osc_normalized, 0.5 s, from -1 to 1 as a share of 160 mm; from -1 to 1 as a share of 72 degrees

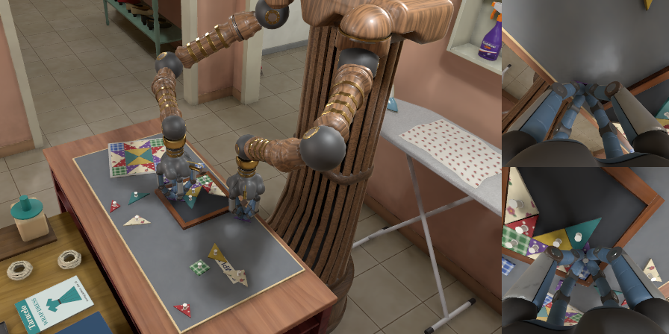R 586 -23 921, 0 0 -100, 98 -21 0, 14, tips 0 -17 178, 17 0 178, 0 17 179, -16 0 178. L 421 173 914, 0 0 -100, 98 20 0, 5, tips 0 12 178, 12 0 179, 0 -12 178, -12 0 179. Base. Camera 1103 1229 2078, -44 -66 -61, -86 51 6

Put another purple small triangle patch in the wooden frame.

[0.001, -0.001, 0.160, 0.000, 0.000, 0.000, 0.83, 0.000, -0.006, 0.000, 0.000, 0.000, 0.000, 0.000, 0.000, 0.000, 0.000, 0.000, 0.000, -0.003, 0.001, 0.158, 0.000, 0.000, 0.004, 1.00, 0.000, 0.000, 0.000, 0.000, 0.000, 0.000, 0.000, 0.000, 0.000, 0.000, 0.000, 0.000, 0.000, 0.000, 0.000]
